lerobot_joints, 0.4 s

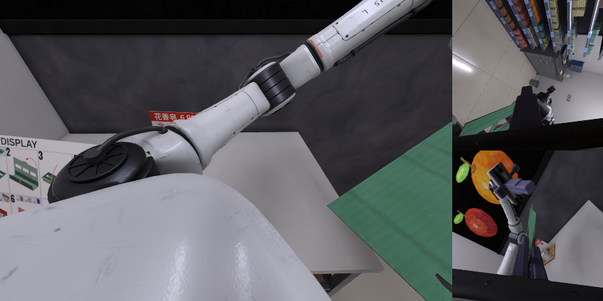R joints 103 52 -100 102 10 41 -23, 460 1 402, -1 100 0, 35 0 -94, 1. L joints 94 28 -47 64 -66 88 72, 561 53 455, 9 -85 -52, 38 -45 81, 0. Torso joints 401. Base. Head 66 38. Camera 105 79 523, 32 72 -62, 91 -41 0
{"right_j1.pos": 103.2, "right_j2.pos": 51.8, "right_j3.pos": -100.4, "right_j4.pos": 102.3, "right_j5.pos": 9.7, "right_j6.pos": 40.7, "right_j7.pos": -22.6, "right_grip.pos": 1, "left_j1.pos": 93.7, "left_j2.pos": 27.8, "left_j3.pos": -47.1, "left_j4.pos": 64.3, "left_j5.pos": -65.9, "left_j6.pos": 87.6, "left_j7.pos": 71.7, "left_grip.pos": 0, "t1.pos": 400.9, "forward.pos": 0.0, "left.pos": 0.0, "turn_left.pos": 0.0, "pan.pos": 66.0, "tilt.pos": 38.0}

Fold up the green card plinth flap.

{"right_j1.pos": 104.3, "right_j2.pos": 59.5, "right_j3.pos": -100.7, "right_j4.pos": 101.0, "right_j5.pos": 6.9, "right_j6.pos": 49.4, "right_j7.pos": -19.5, "right_grip.pos": 0, "left_j1.pos": 81.8, "left_j2.pos": 23.4, "left_j3.pos": -43.2, "left_j4.pos": 66.1, "left_j5.pos": -60.9, "left_j6.pos": 73.3, "left_j7.pos": 74.1, "left_grip.pos": 0, "t1.pos": 401.0, "forward.pos": 0.0, "left.pos": 0.0, "turn_left.pos": 0.0, "pan.pos": 66.0, "tilt.pos": 38.0}
